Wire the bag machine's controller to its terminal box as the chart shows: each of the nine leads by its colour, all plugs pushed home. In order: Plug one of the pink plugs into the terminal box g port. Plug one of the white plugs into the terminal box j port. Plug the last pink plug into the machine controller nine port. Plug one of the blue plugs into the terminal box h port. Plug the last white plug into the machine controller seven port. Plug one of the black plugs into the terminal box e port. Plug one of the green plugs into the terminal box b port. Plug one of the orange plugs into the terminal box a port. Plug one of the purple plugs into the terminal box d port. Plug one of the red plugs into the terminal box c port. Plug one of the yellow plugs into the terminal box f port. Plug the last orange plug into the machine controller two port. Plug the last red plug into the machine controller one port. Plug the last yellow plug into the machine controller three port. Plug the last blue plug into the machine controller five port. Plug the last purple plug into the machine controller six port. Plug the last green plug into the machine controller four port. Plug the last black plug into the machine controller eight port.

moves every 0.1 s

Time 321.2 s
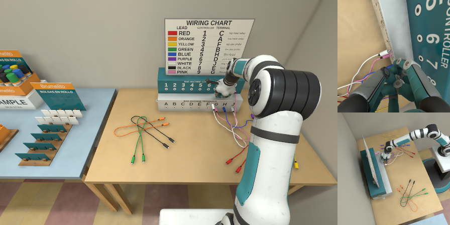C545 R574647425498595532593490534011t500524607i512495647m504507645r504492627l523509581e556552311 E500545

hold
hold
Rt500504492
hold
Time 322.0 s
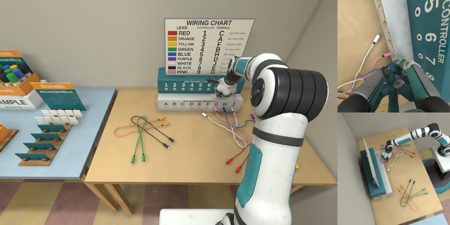C545 R574643421498595532593490535011t500524607i512495647m504507645r504493627l523509581e556550308 E500545

R499484468496496499500
R498501473498490500500t500504492
R496522487501483501500
R495537498502480501500
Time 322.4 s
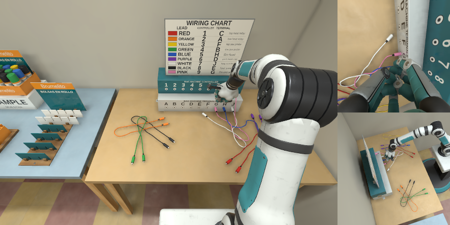C545 R572647413492595530585490552011t500524607i512495647m504507645r504493627l523509581e556546303 E500545

R494539503502479501500t500504493
R495534504503481501500
R496529504503484501500t500504493
R497523502502488501500
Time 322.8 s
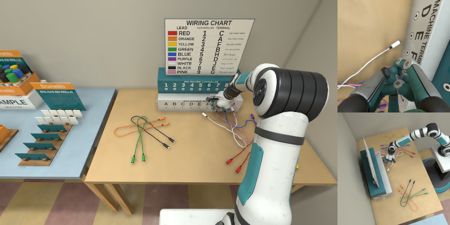C545 R569662415483594530568489572011t500524606i512495647m504507645r504493627l523510581e558551310 E500545

R498516501502491501500t500504492
R499508500
R500502500
R500500499500500500500
R500499499t500504493
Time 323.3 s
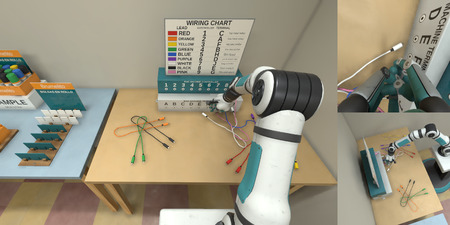C545 R568666415481593530564489576011t500524607i512495647m504507645r504492627l523509581e559553312 E500545

hold
hold
Rt500504492
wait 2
Rt500504493i507499500m505505501
hold
Rt500504493
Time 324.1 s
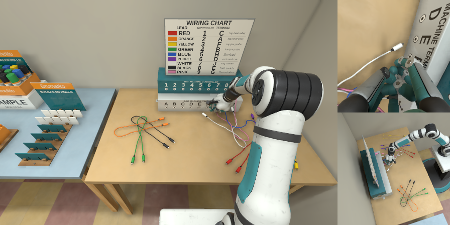C545 R568665415481593530564489576014t500524607i517495647m507511646r504493627l523509581e559553312 E500545

Ri504499500m505505501
Rt500504492m504505501
hold
Rm502503500
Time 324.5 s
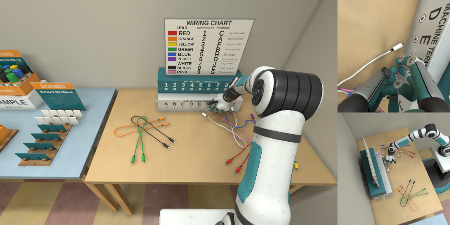C545 R568665415481593530564489576018t500524607i520494647m511516647r504493627l523510581e559553312 E500545

hold
Rt500504493
hold
Rt500504493
hold
R499500499
R494507497
R488515495
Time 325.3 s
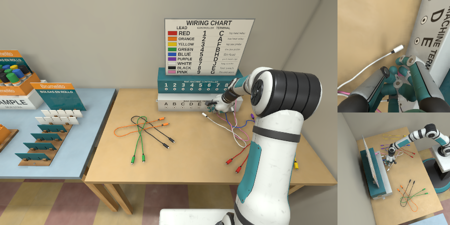C545 R567668415481593530564489576019t500523608i520494647m512516646r504492626l523509581e559553313 E500545

R486519495
R486521495
R492518496
R498512498
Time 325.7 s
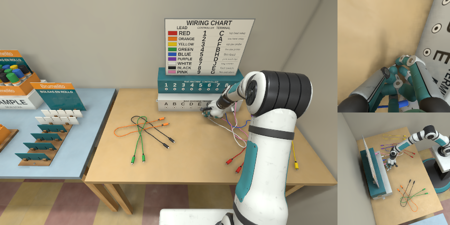C545 R562676413481593530564489576019t500524608i520494647m512516646r504492627l523509581e558555315 E500545

R500506499
R500502499500501500500
hold
hold
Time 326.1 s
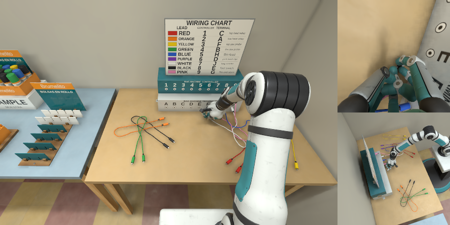C545 R562678413481593530565489575019t500523609i520494647m512516646r504492626l523509581e558556316 E500545

Ri494502500m496495500
hold
Ri494502500
Ri494502500m496494499
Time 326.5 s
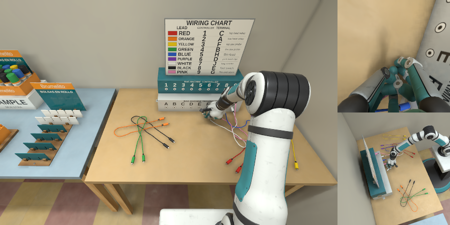C545 R562678413481593530565489575016t500524607i515495647m509513647r504492627l523509581e558556316 E500545

Ri494502499m496493499
Ri494503499m497492498
Ri492504497m498493497
Ri493506496m500494497
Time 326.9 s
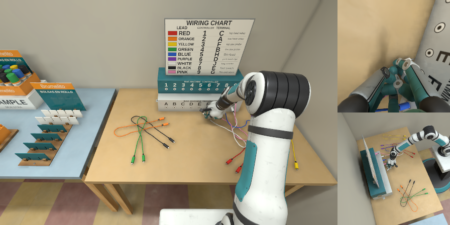C545 R562677414481593530565489575014t500524607i511494648m506510647r504492627l523509581e558556316 E500545

Ri493507495m504498498
Rt500504492i498508496m508501500
hold
R501499499
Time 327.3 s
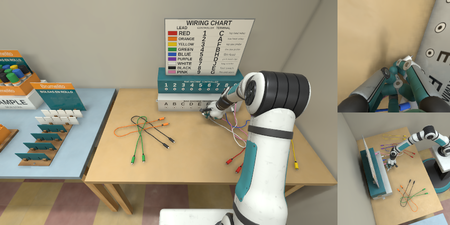C545 R562678413481593530565489575018t500524607i510498645m511514648r504493627l523509581e558556316 E500545

hold
hold
R500497499
R500495499
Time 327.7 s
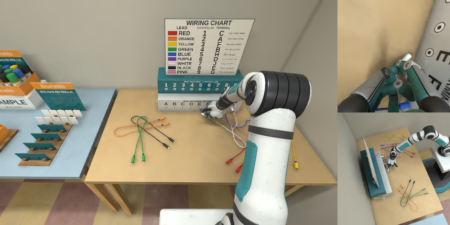C545 R562677413481593530565489575019t500524606i509499645m514515648r504493627l523509581e558556316 E500545

R500493497i503497502m500497499
R500491495t500504492i506494504m498497499
R500489495i508492505m497497499
R501489496t500504492i505496503
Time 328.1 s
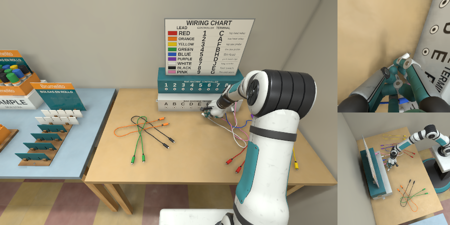C545 R562673412481593530565489575017t500524607i515493649m512512647r504493627l523509581e557554313 E500545

R501492497t500504493i499501499
R500495498i497504498
R500497499t500504493i496504498
hold
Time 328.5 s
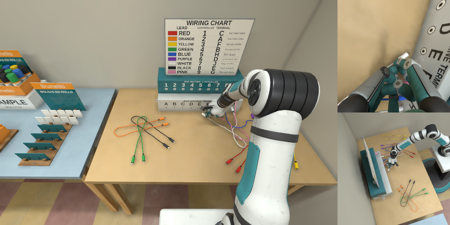C545 R562672411481593530565489575016t500523608i512496647m511511647r504492626l523509581e557552312 E500545

hold
hold
Rt500504492
Rt500504492
hold
Rt500504493
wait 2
Rm496498499
hold
Rt500504492
Rt500504492
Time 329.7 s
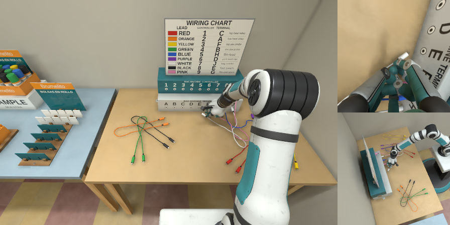C545 R562672411481593530565489575014t500524607i511496647m507510646r504493627l523509581e557552312 E500545

Rm499499500
Rt500504492
Rt500504493
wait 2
R500504502500496500500t500504492
R500510506500493500500
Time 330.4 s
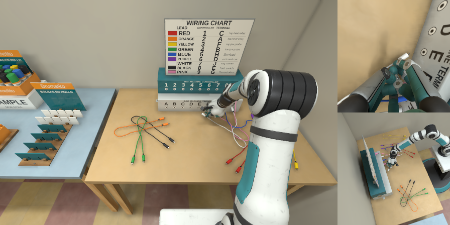C545 R562673412480593529562489578014t500524606i511496647m507510647r504493627l523509581e557553313 E500545

R500512505
R500509501t500504493
R500506500
R499504500t500504493
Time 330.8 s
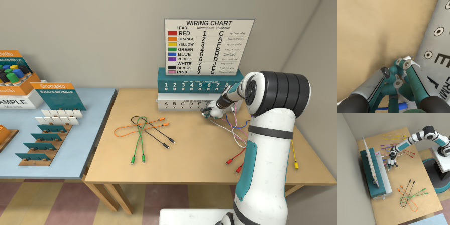C545 R562677414479593529560489579014t500524607i511496647m506511647r504493627l523509581e558556316 E500545

R499503501i500501499m501498500
R499502500500499500500t500504492i501502499m502498500
R499503500m503498500
R500503500i502503499m504498500
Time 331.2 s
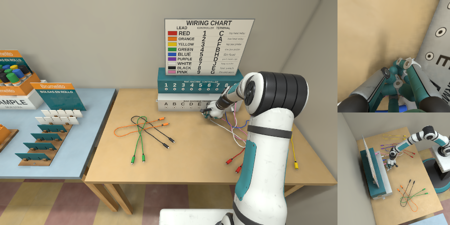C545 R561678414479593529559489580013t500524607i511496646m506510646r504493627l523509581e558557317 E500545

R500503499i502503500m505498500
Rt500504493i503504501m506498501
R499502499i502505502
hold
hold
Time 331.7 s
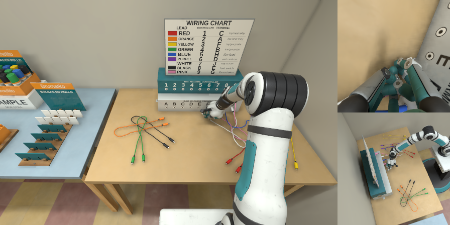C545 R561678414479593529559489580014t500524606i513496647m508510647r504493627l523510581e558557317 E500545

Rt500504492i498500500m498500500
Ri497500499m497499499
R499500499t500504493m496499499
R500498499i497500499m498498499
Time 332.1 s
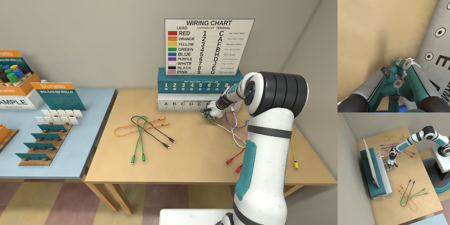C545 R561678414479593529559489580014t500524607i511496647m506511647r504492627l523509581e558557317 E500545

R500495497i499500499m499497499
R500492495m502496499
R501489494
R501488495
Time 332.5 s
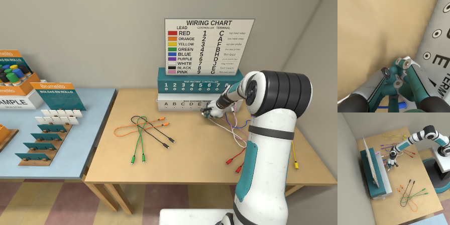C545 R561675413479593529559489580013t500524607i511494646m506509646r504493627l523510581e558555315 E500545

R500491497
R500494498
hold
hold
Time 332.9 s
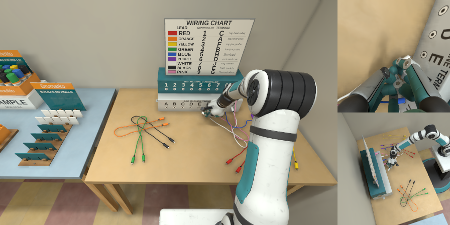C545 R561672412479594529559489580013t500524607i511494647m506509646r504493627l523509581e557554313 E500545

R501499499
hold
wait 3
R502489496500505500500
R505478493499510500500
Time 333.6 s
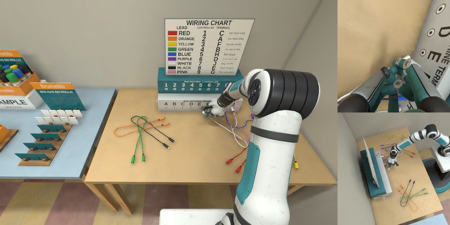C545 R562669411481594529563489577013t500524607i511494647m506509646r504493627l523509581e557552312 E500545

R507472492499514499500
R508471493498516499500
R510472498498517499500
R513475502497519499500
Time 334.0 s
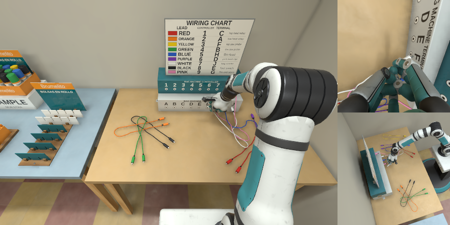C545 R566657410489595531580490559013t500524607i511494646m507509646r504493627l523509581e555547305 E500545

R515477506497520499500
R515478508498520500500
R515480512498519500500
R515482516497518500500
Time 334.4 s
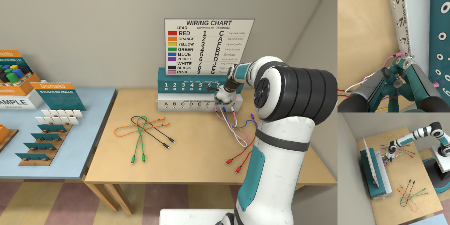C545 R573649414498596528594492533013t500524606i511494646m507509646r504493627l523510581e555547304 E500545

R511487522495514500500
R508492527494509500500
R504497525494505500500
R502499518496502500500
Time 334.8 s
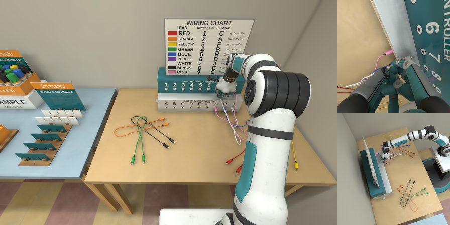C545 R576646424501598520597494522013t500524608i510494646m507509646r504493627l523509581e557555315 E500545

R500499509
hold
hold
hold
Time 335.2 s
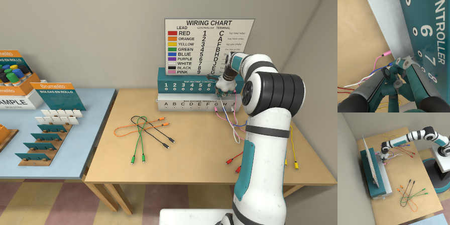C545 R576646426501598519597494522013t500524607i510494646m507509646r504493627l523510581e557557317 E500545

hold
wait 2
R502501503
R504502506
R503502507
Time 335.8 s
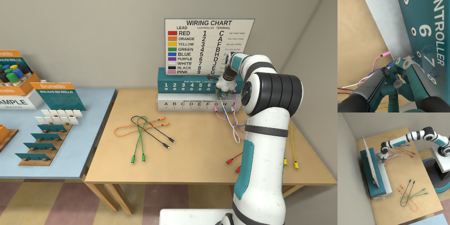C545 R576647428501598519597494522013t500524607i510494646m507509646r504493627l523509581e557559319 E500545

R502500506
R501500504
R501499503
R500498502
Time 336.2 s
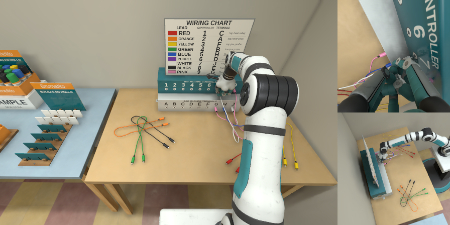C545 R577647430501598519597494522013t500524607i509494646m506509646r504493627l523509581e558561321 E500545

Ri503503501m501501501
R500499501i506506502m502502501
Ri508508503
Rt500504492i503503501
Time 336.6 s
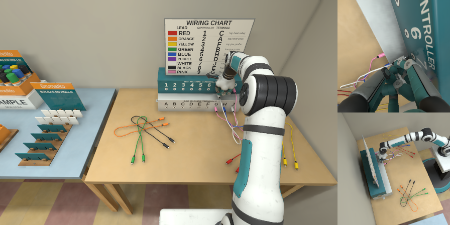C545 R577647431501598519597494522015t500524606i514498647m508511648r504493627l523510581e558561321 E500545

Rt500504492i499499500m500499499
Ri496497499m499498499
Rt500504492
Rt500504493
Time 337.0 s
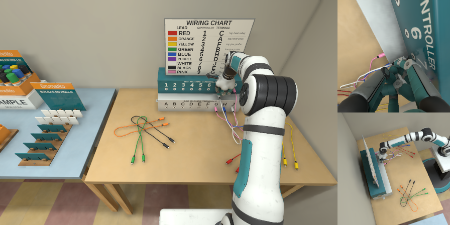C545 R577647431501598519597494522014t500524607i512496647m507510647r504493627l523509581e558561321 E500545

Ri499500499
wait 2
R501501493509497499500t500504492
R503503488518494499500t500504492
R503504487519494499500
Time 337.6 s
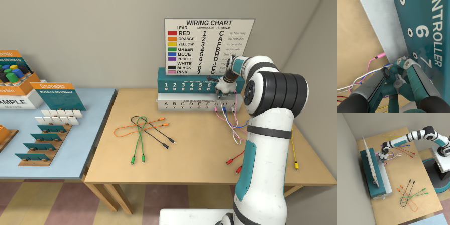C545 R577648429501595532596490525014t500524607i512496647m507510647r504493627l523509581e557555314 E500545

R502510492513496499500t500504493
R502512497507498500500
R501508500
R500503501
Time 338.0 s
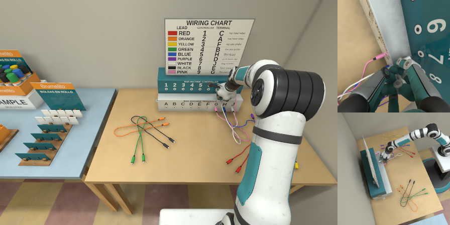C545 R578652428500590544595486527014t500524607i512496647m507511647r504493627l523509581e557551310 E500545

R500503500t500504492
R500503500i499502500m501498500
R500502499i499502500m502497499
R500502499i499503500
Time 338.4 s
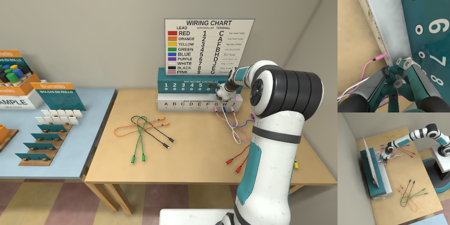C545 R578653428500590544595486527014t500524607i511496647m507510647r504493627l523509581e558552311 E500545

Rt500504493m502496499
hold
hold
R500500499
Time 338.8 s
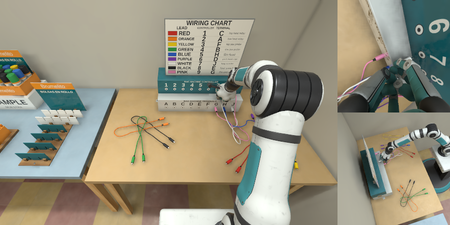C545 R578653428500590544595486527014t500524606i511496647m507510647r504493627l523509581e558552311 E500545

R500498499
R500495499501499500500
R500493499502497500500
R499491498502497500500i500500499m500499500
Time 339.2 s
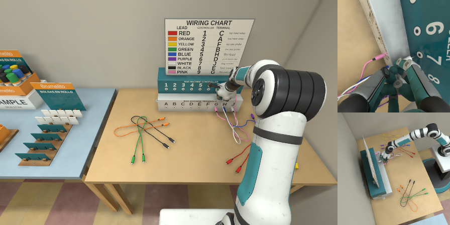C545 R577651428499589546594486530014t500524608i512496647m508510647r504493627l523509581e558551310 E500545

R498490498502497500500i499501498m499499499
R498491498502498500500i500501498m498498499
R499493498502498500500t500504492i499502498
R499495498t500504492i500503499m499497499
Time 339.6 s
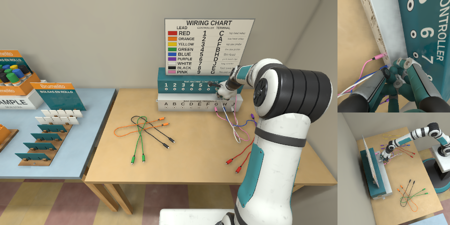C545 R577648428498588548593485532013t500524607i511495646m506510647r504493627l523509581e557549308 E500545

Ri499504500m501497498
R500498499
hold
hold
